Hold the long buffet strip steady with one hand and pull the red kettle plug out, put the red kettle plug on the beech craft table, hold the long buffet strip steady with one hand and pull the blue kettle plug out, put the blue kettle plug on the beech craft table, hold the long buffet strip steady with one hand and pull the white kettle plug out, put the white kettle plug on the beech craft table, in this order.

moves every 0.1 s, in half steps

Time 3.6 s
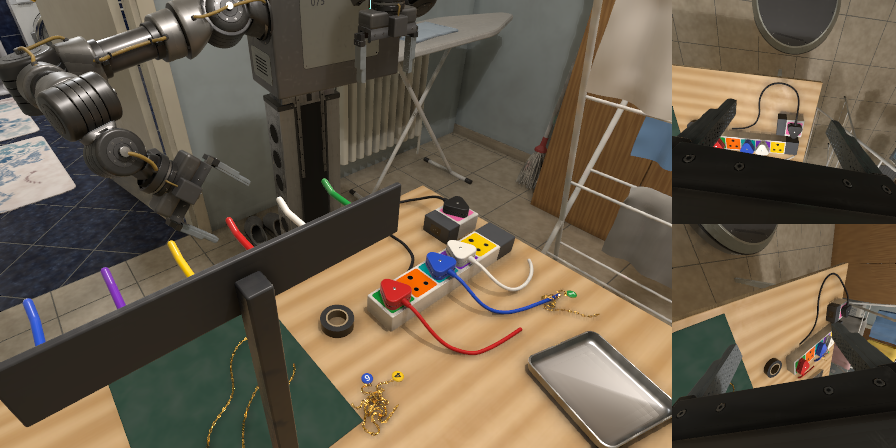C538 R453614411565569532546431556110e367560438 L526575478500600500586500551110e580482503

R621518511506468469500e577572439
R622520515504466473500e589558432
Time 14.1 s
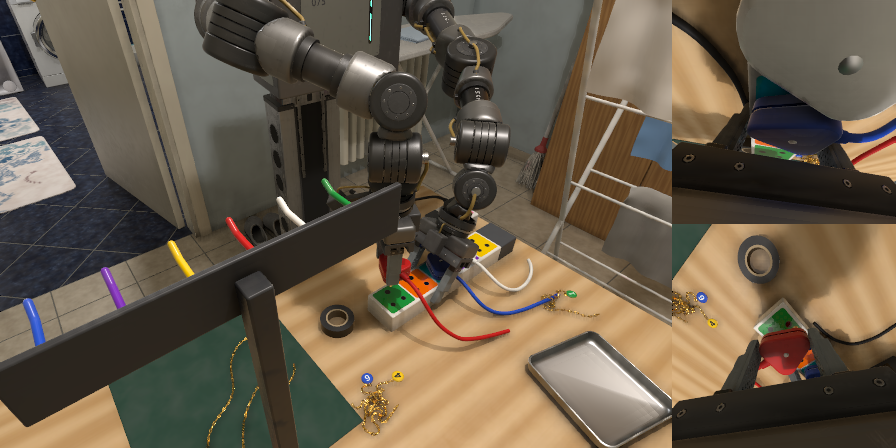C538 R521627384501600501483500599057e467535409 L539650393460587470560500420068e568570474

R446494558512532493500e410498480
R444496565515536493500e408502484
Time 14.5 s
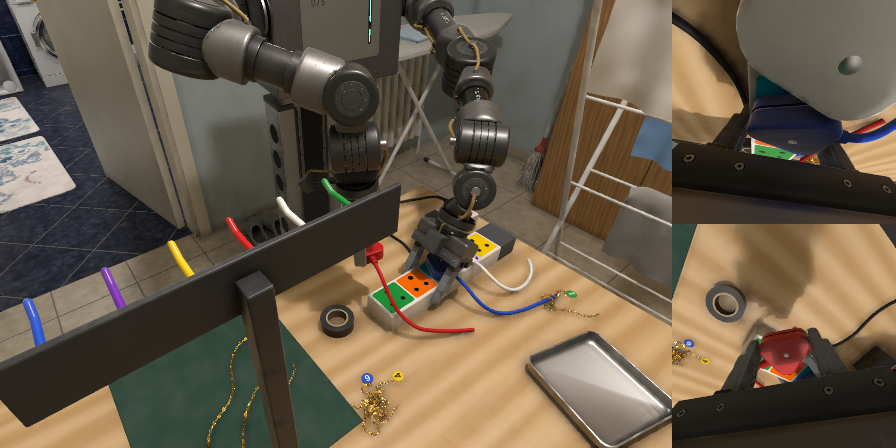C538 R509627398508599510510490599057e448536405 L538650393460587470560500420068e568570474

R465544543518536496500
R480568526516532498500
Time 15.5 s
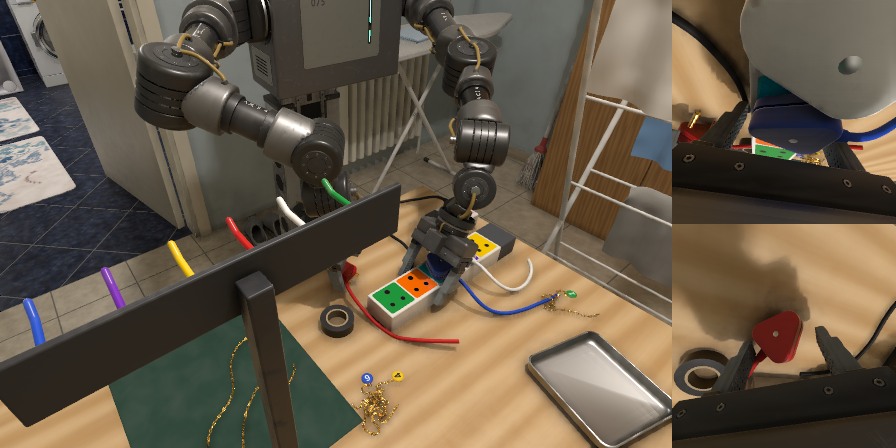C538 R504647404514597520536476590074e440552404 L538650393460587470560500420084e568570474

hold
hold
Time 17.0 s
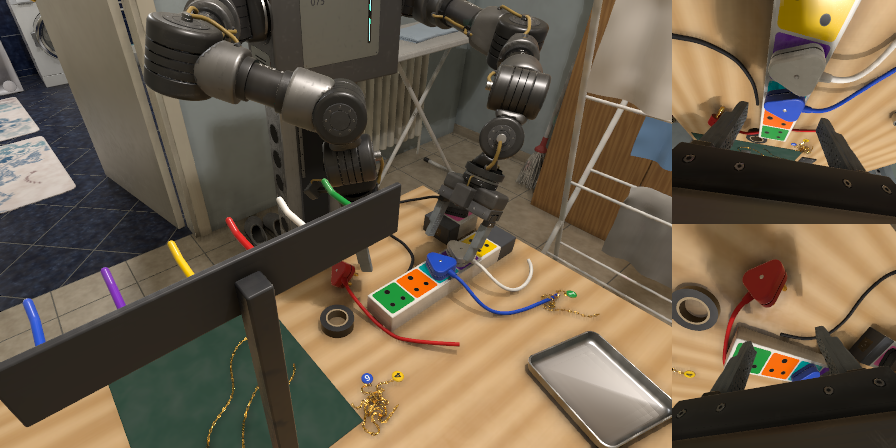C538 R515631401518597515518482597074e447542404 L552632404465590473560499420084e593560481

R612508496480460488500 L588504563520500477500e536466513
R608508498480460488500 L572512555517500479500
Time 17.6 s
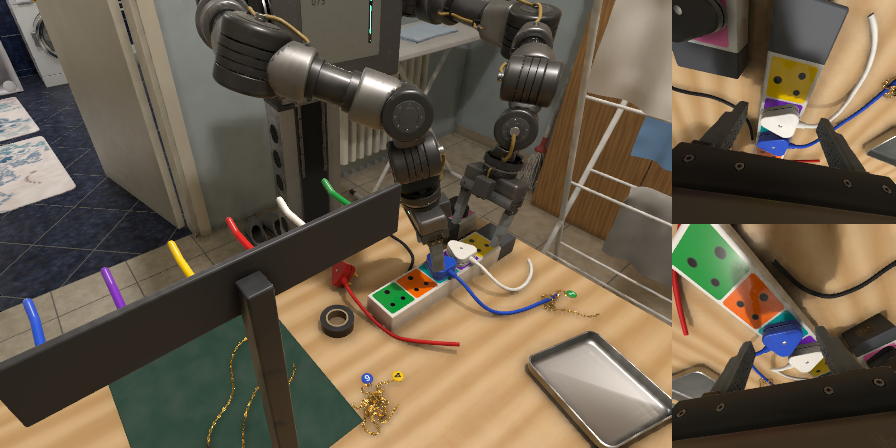C538 R544633400525597506480499598074e470544409 L568633415479597484560500420084e599555483

hold
R502498499
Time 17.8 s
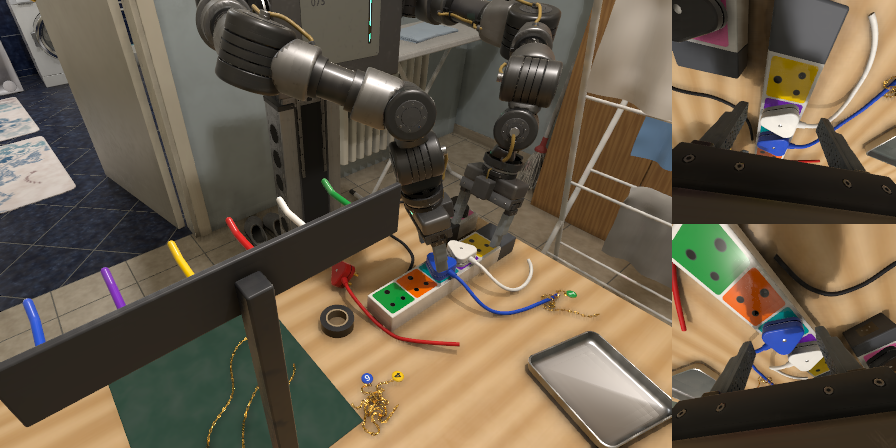C538 R545633400525597505479500598074e471543409 L568633415479597484560500420084e599555483

hold
hold
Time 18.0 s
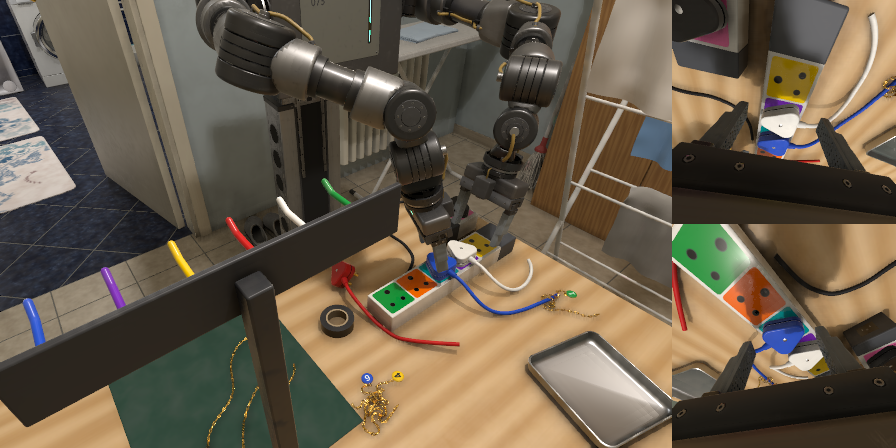C538 R545633400525597505479500598074e471543409 L568633415479597484560500420084e599555483

R503520500 L496520495
R508536501 L491544492
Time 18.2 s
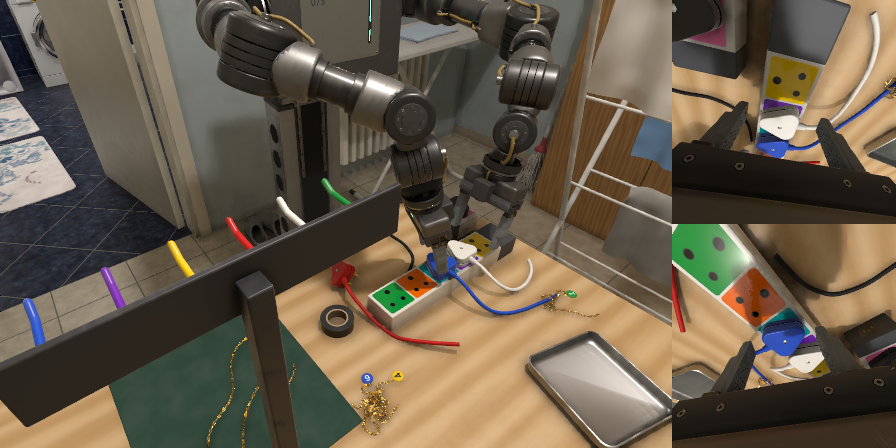C538 R545636400525597505480500598074e471544409 L567636415479597485560500420084e599556483

R511542501 L487564490
R510534500 L486568488
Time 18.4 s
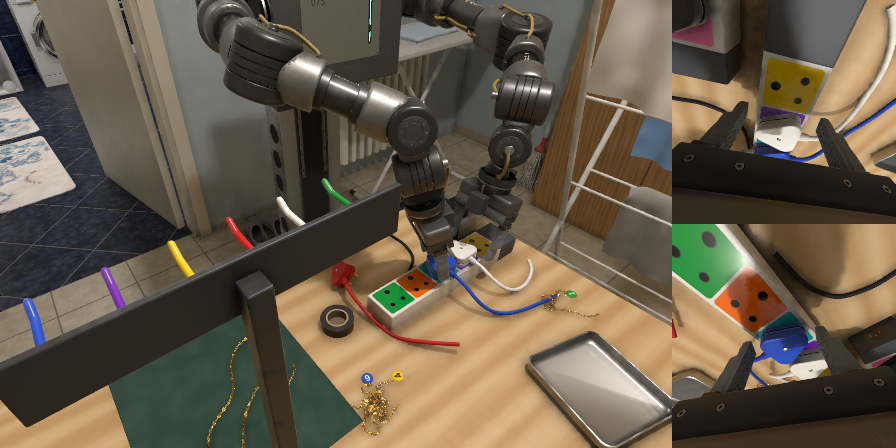C538 R546639400525597506480500598074e473547410 L566641414479597485560500420084e596560482

R506522501 L487560490
R501506502 L489544493
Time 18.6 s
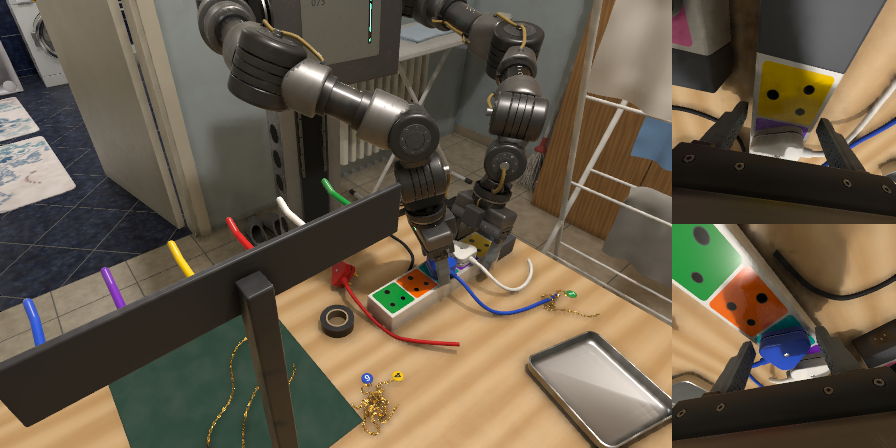C538 R547642400525597506480500598074e474549410 L565649413479597485560500420084e592564481

L493524498
hold
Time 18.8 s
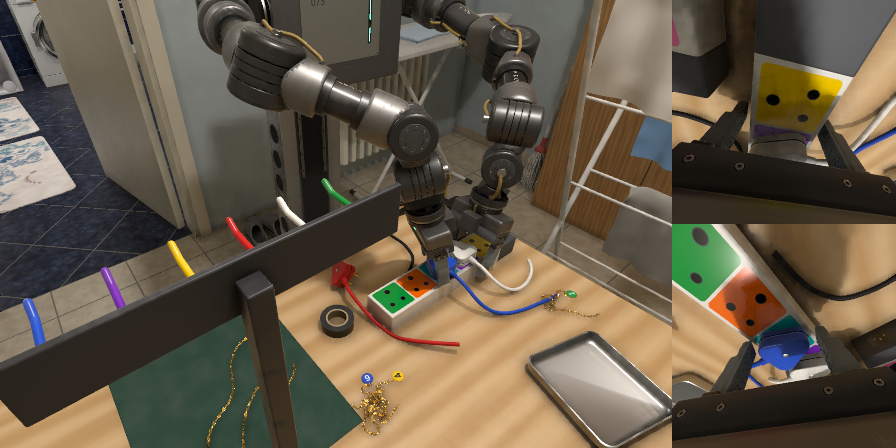C538 R547642401525597505480500598074e474549410 L564651412479597485560500420084e591566480

hold
R500500500499500498474 L500500500500500500475
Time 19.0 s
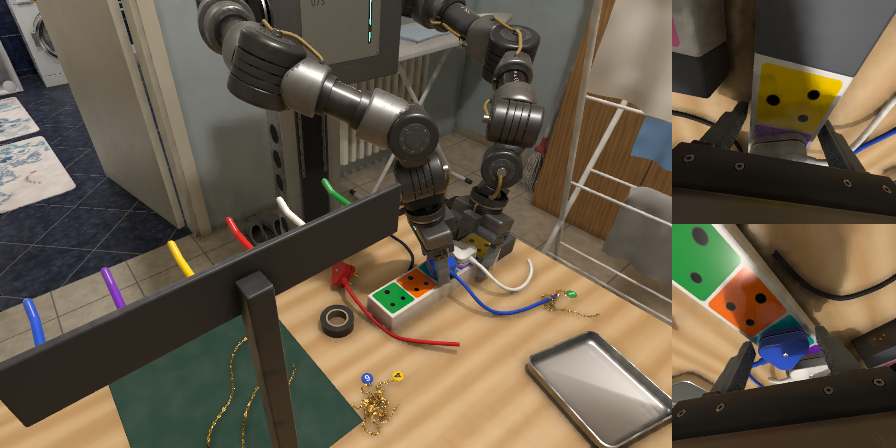C538 R547642401525597505480500598074e474549410 L564651413479597485560500420084e591566480

R500500500
R500500500500500500500
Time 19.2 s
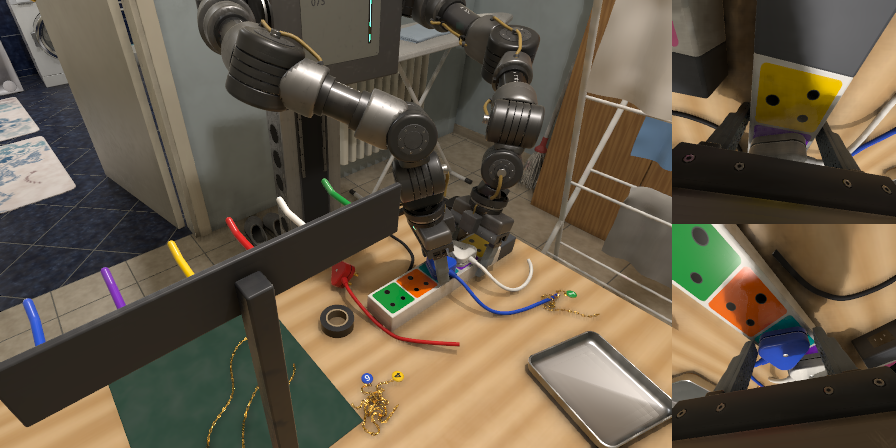C538 R547642401526596505479501598069e474549410 L564651412479597485560500420076e591566480

hold
hold
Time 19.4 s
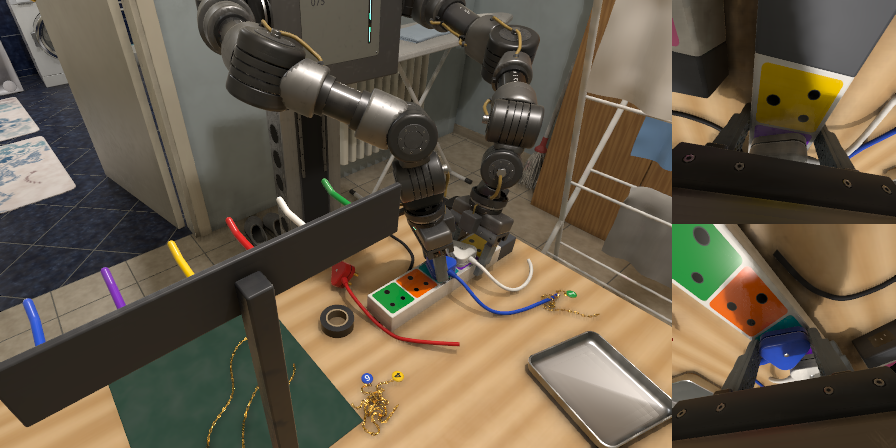C538 R547642400526597505480500598057e474549410 L564651412479597485560500420068e591566480

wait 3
R501492502 L500514500
R501484502 L500528500
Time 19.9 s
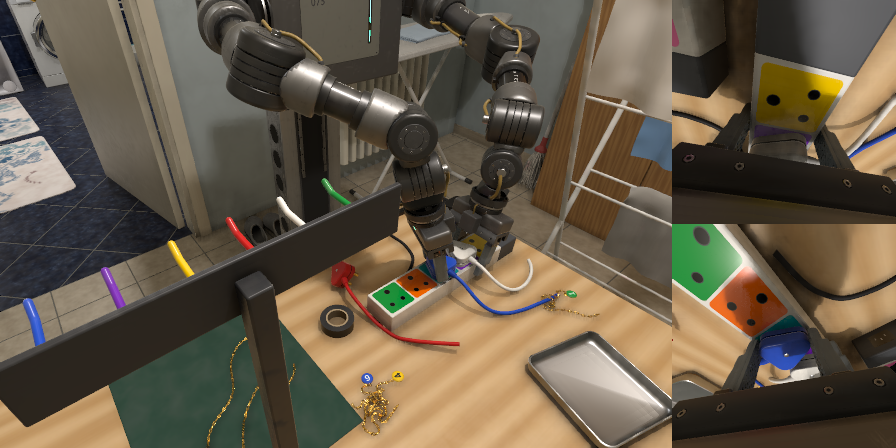C538 R547642400526597505480501598057e474549410 L564651412479597485560500420068e590566480

R501472502 L500532500
R503458500
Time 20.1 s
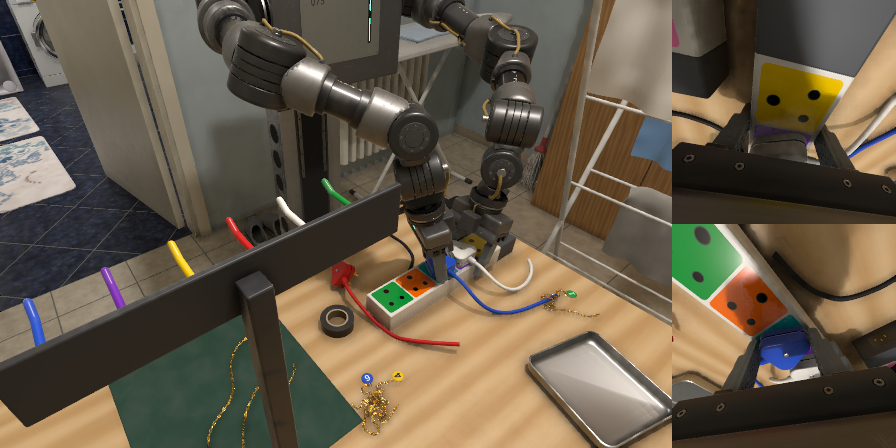C538 R547641401525597504480501598057e474549410 L564651413479597485559500419068e590566480

R504442499 L503526500
R503434500 L504516502
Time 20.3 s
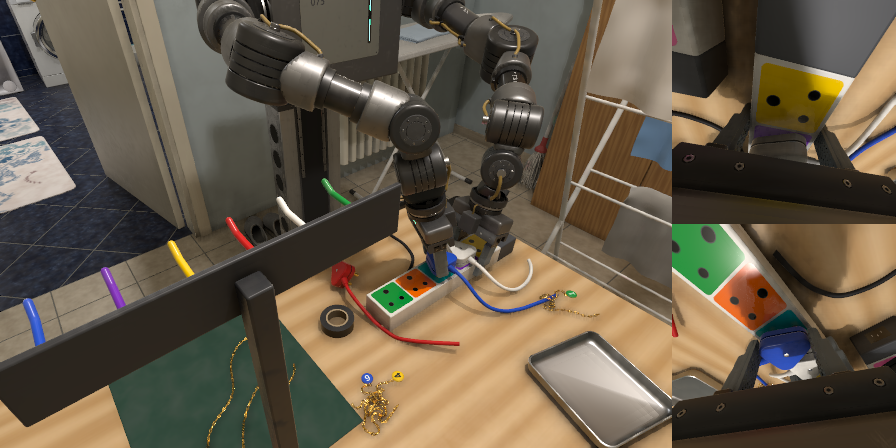C538 R547639400525597504480501598057e474546410 L564651412479597485559500420068e590566480

R503440500 L502506503
R502460499 L501500502
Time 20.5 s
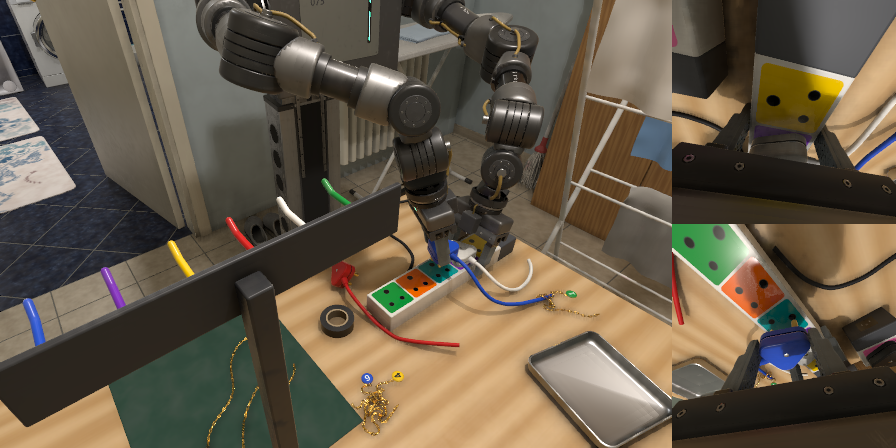C538 R547632401526597505480501598057e472542410 L564651412479597484560500420068e590566480

R502476499 L500498500
hold
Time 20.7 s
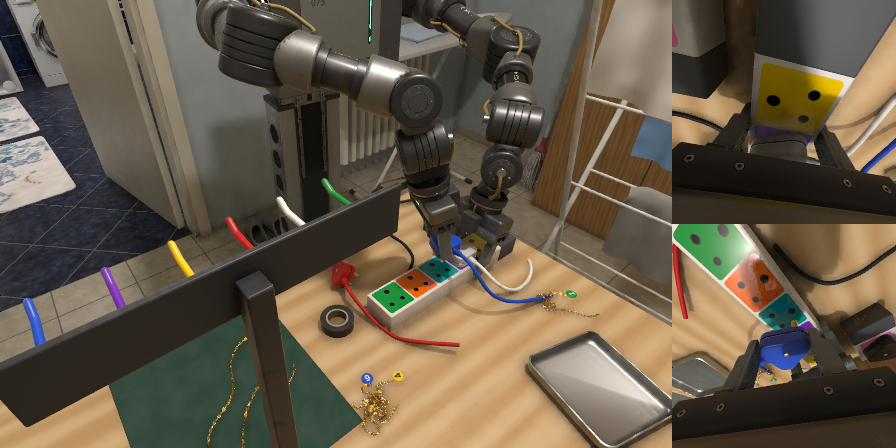C538 R547628401526597505479500598057e472540410 L564651412479597484560500420068e591566480

hold
hold
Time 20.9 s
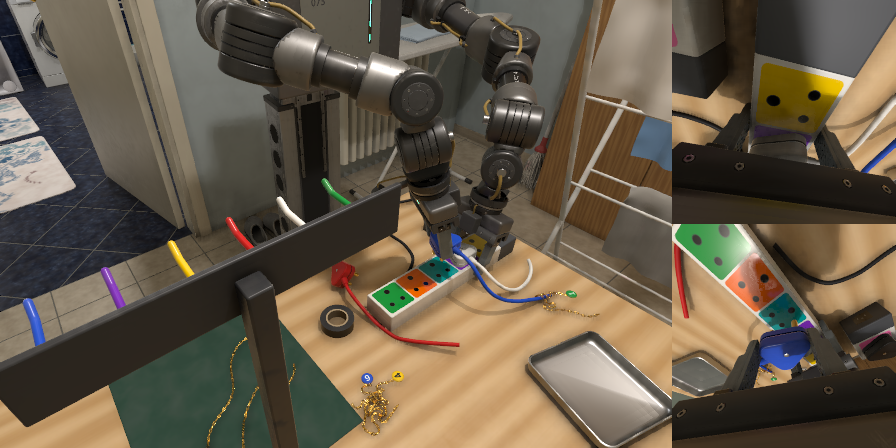C538 R547627400526597505479500598057e472540410 L564651412479597484560500420068e591566480

hold
hold
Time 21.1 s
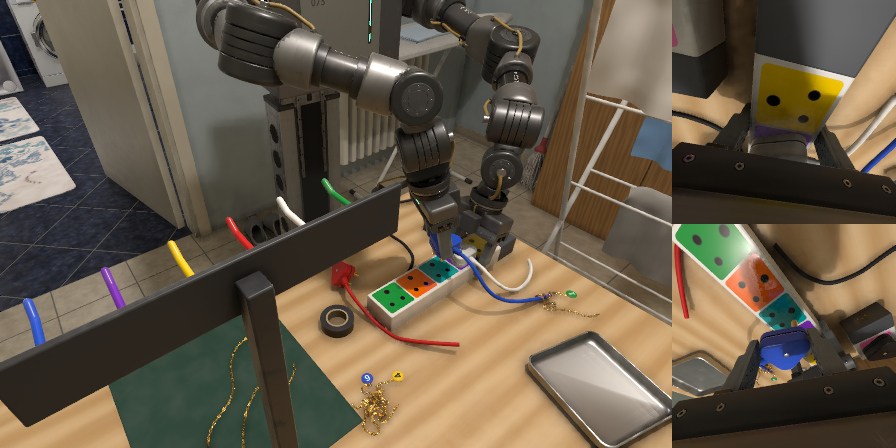C538 R547628400526597505479500598057e472540410 L564651412479597484560500420068e591566480

hold
L501496502
hold
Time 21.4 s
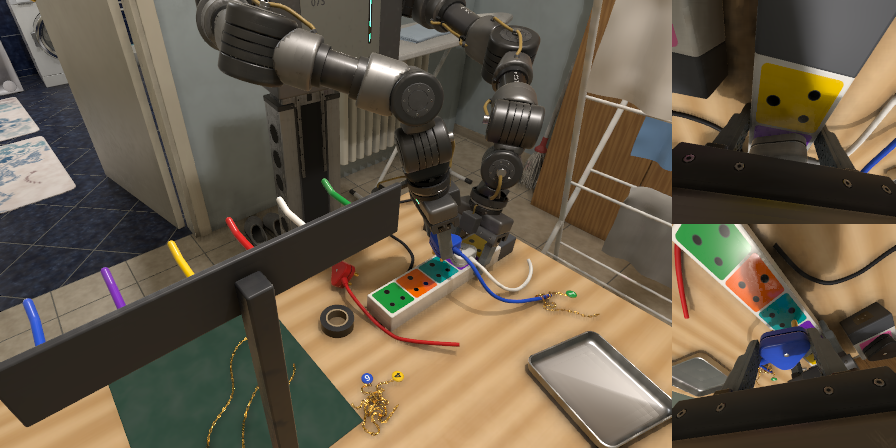C538 R547628400526597505479500598057e472540410 L564651412479597484560500420068e591566480

hold
R498476501
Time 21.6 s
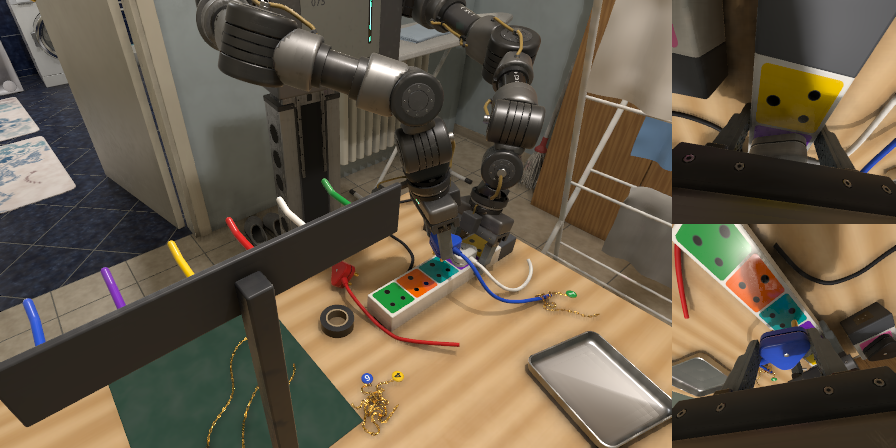C538 R547628400525597505479500598057e472540410 L564651412479597484560500420068e591566480

R498448501e498458504
R502418499500502500500e495442507
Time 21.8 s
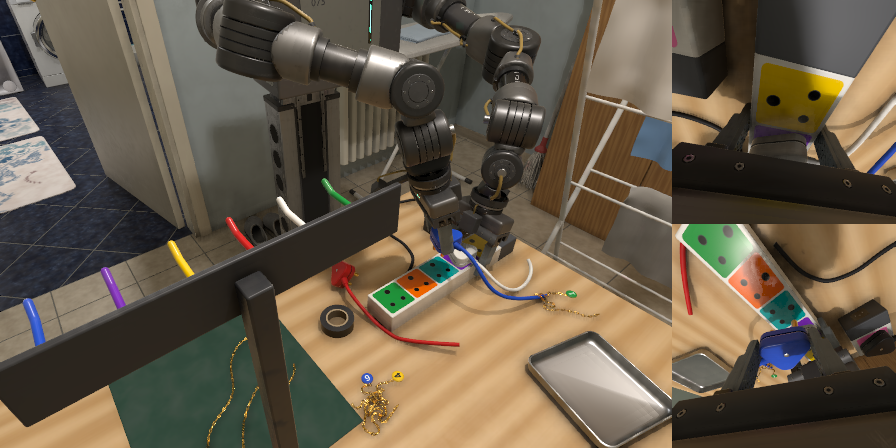C538 R547625400526597505479500598057e471536410 L564651412479597484560500420068e591566480

R503404495500506500500e495438509
R509410483502516499500
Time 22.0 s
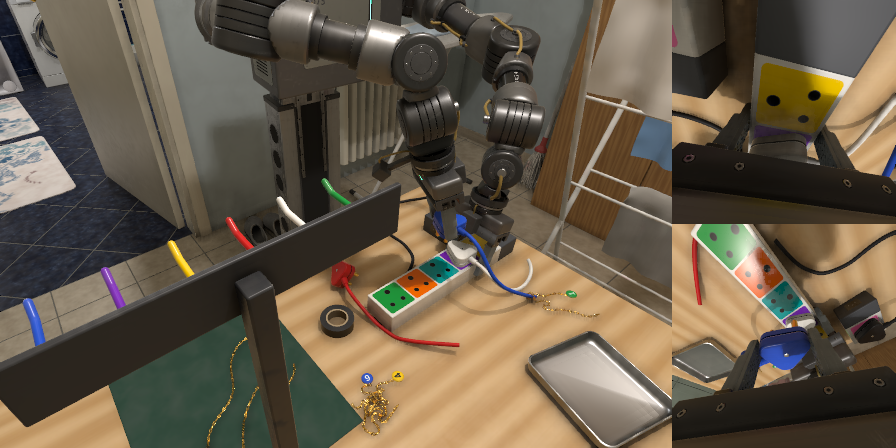C538 R547616400526597505480500598057e471530411 L564651412479597484560500420068e591566480

R515430468503528498500
R519456459505534496500
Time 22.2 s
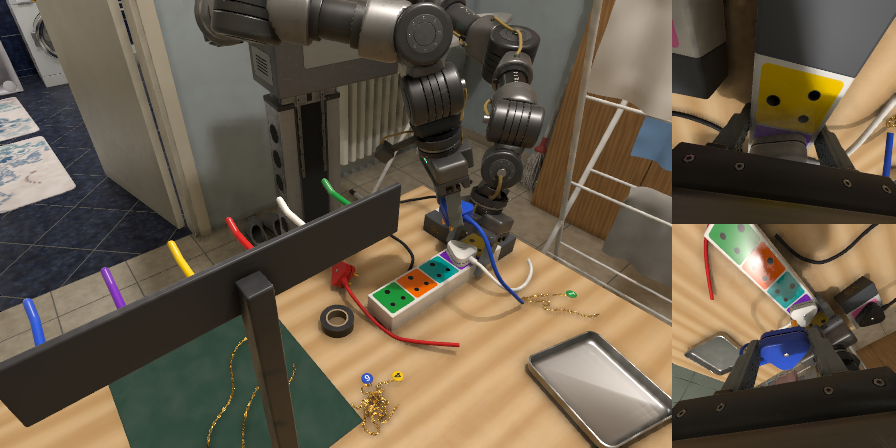C538 R549606397527596503491499600057e472526412 L564651413479597484560500420068e591566480

R520476458505536496500 L500496500
R520488458505536496500
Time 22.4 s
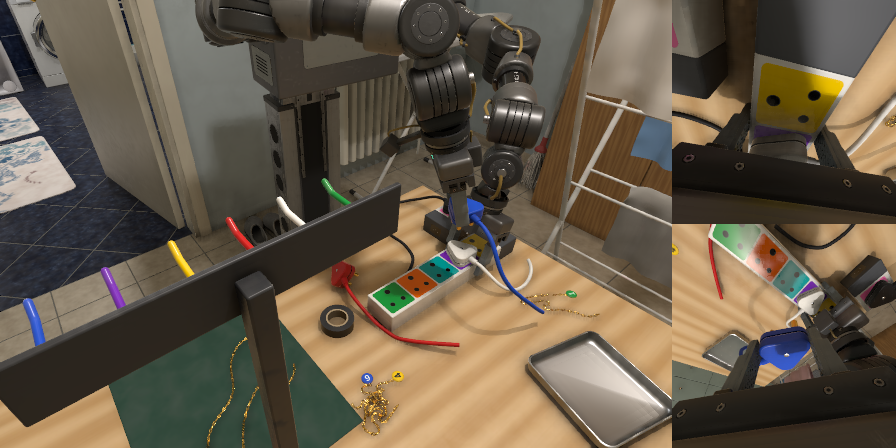C538 R551603392528596502503497600057e474526413 L564651412479597484560500420068e591566480

R520494458506538495500
R519500459506538495500
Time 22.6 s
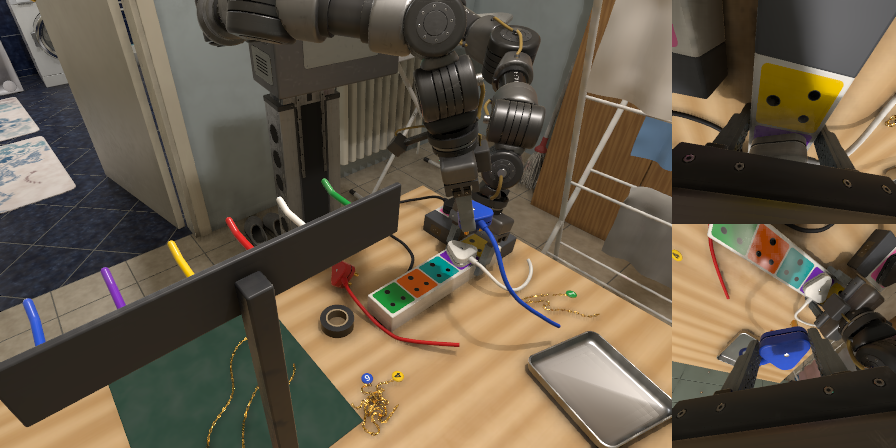C538 R553602389529596501513495599057e476528414 L564651412479597485560500420068e591566480

R517504461506536495500
R517510461505536493500
